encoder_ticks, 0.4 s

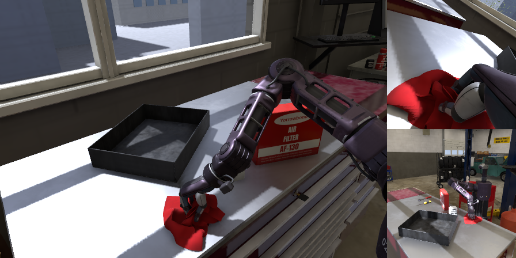R joints -54 130 38 123 -132 42 -74, 504 -166 21, 7 23 -97, 99 -13 4, 1, tips 15 24 104, 18 39 104, 3 37 105, -9 38 100, -23 39 91. Torso joints 905. Camera 425 314 534, 11 -88 -47, -99 -10 -4
1430,3530,2479,3444,541,2530,1206,1,15,24,104,18,39,104,3,37,105,-9,38,100,-23,39,91,905

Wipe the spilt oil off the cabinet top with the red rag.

1465,3431,2460,3618,466,2633,1252,0,19,67,79,14,16,90,5,26,98,-9,37,100,-23,39,91,903
